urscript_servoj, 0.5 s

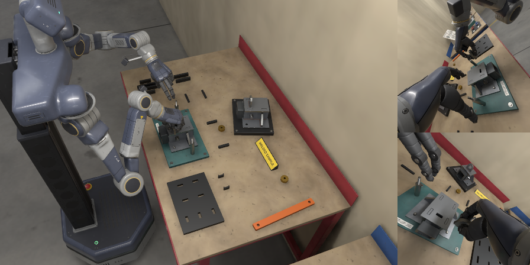R joints 43 31 -64 131 13 -109 34, 402 -149 141, 0 -1 -100, 100 0 0, 3, tips 14 37 124, 23 54 125, 6 55 125, -10 43 55, -22 41 51. L joints 50 61 -77 116 76 -64 -21, 420 38 178, 20 -17 -96, -24 95 -21, 96, tips 15 12 123, 24 -105 124, 6 -106 125, -10 -40 66, -22 -39 60. Torso joints 580. Base. Camera 203 -1059 1197, 21 62 -76, 95 -32 0
servoj([0.7575, 0.5484, -1.1233, 2.2821, 0.2280, -1.9009, 0.5982]) # right
rq_move(246) # right
set_thumb([0.014, 0.037, 0.124]) # right
set_index([0.023, 0.054, 0.125]) # right
set_middle([0.006, 0.055, 0.125]) # right
set_ring([-0.010, 0.043, 0.055]) # right
set_little([-0.022, 0.041, 0.051]) # right
servoj([0.8803, 1.0692, -1.3380, 2.0226, 1.3181, -1.1086, -0.3597]) # left
rq_move(0) # left
set_thumb([0.015, 0.012, 0.123]) # left
set_index([0.024, -0.105, 0.124]) # left
set_middle([0.006, -0.106, 0.125]) # left
set_ring([-0.010, -0.040, 0.066]) # left
set_little([-0.022, -0.039, 0.060]) # left
set_torso([0.580])
set_base([0.000, 0.000, 0.0000])

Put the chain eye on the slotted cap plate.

servoj([0.5764, 0.5638, -1.1889, 2.1892, 0.1247, -1.8721, 0.7636]) # right
rq_move(255) # right
set_thumb([0.017, 0.051, 0.119]) # right
set_index([0.022, 0.045, 0.122]) # right
set_middle([0.005, 0.048, 0.121]) # right
set_ring([-0.010, 0.044, 0.055]) # right
set_little([-0.021, 0.041, 0.051]) # right
servoj([0.8774, 1.0702, -1.3388, 2.0211, 1.3185, -1.1104, -0.3589]) # left
set_ring([-0.010, -0.040, 0.065]) # left
set_little([-0.021, -0.039, 0.060]) # left
set_base([0.000, 0.000, -0.0001])
